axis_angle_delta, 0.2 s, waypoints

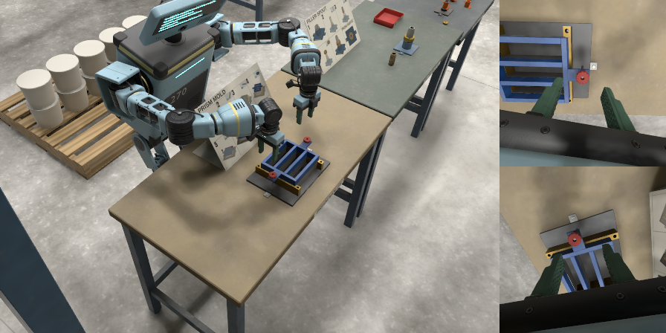R 543 -50 1055, 1 0 -100, -100 10 -1, 56. L 543 215 1054, 0 -1 -100, 21 98 -1, 56. Base. Camera 1205 -1086 2278, -40 56 -73, 81 59 1

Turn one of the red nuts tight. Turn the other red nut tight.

done
